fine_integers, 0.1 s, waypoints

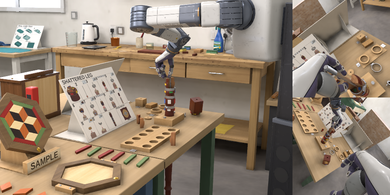R 400 -331 370, 0 0 -100, 62 78 0, 43, tips 15 7 124, 15 87 126, 6 44 74, -10 40 66, -22 39 59. L 553 57 226, -3 -15 -99, -98 -21 6, 15, tips 15 -32 124, 24 -62 126, 6 -62 126, -10 -40 66, -21 -39 59. Base. Camera -873 1467 587, 73 -65 -23, -67 -75 0
40003,-33097,36972,10389,29622,18,4315,1492,693,12448,1521,8660,12571,639,4357,7414,-982,4016,6598,-2160,3948,5931,55282,5672,22599,23422,-18851,1097,1537,1510,-3179,12404,2369,-6222,12586,611,-6210,12563,-965,-4026,6595,-2113,-3938,5916,0,0,0

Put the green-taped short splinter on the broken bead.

39907,-33054,36926,10406,29609,-66,4386,1490,642,12450,1427,8725,12555,641,4358,7424,-987,4019,6612,-2145,3947,5933,55242,6377,23099,23441,-18879,1235,1565,1495,-3173,12401,2366,-6227,12585,612,-6281,12555,-968,-4031,6613,-2084,-3939,5916,1,-6,1
